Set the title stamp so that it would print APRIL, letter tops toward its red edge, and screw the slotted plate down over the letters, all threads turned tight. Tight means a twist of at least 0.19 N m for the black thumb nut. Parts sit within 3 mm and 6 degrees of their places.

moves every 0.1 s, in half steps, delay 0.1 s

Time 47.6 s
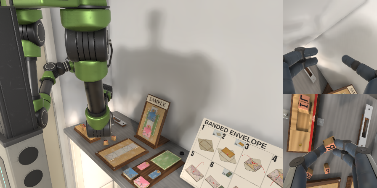C521 R430659541500593536563472573014t500484645i512518647m488513646e450610449 L410587586554535576569430483048t500533629i512468631m488468631e373614468

R424496503444564496500
R430504510442558486500
R436514512446552482500
R446524512456542480500
R464532508472528486500
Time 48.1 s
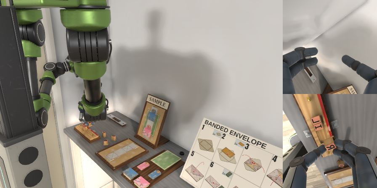C521 R414661542514599493589491544014t500484645i512518647m488513646e440597472 L410587587554535576569430483048t500533629i512468631m488468631e373614468

R480536504
R492530500
R498518500
R500508500
hold
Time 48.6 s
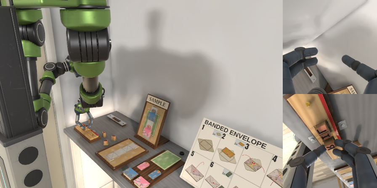C521 R410667543517597482593490536014t500484645i512518647m488513646e438592478 L410587586554535576569430483048t500533629i512468631m488468631e373614467

hold
hold
hold
hold
R498500498502500500500
R496504500504498498500
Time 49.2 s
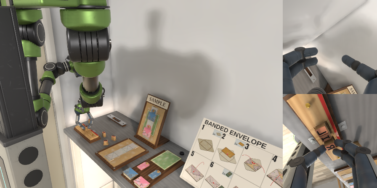C521 R410667543517597483593490537014t500484645i512518647m488513646e438592478 L410587587554535576569430483048t500533629i512468631m488468631e373614468

R494506500
R496506500
R498508498
R500508498
R500508498502498500500
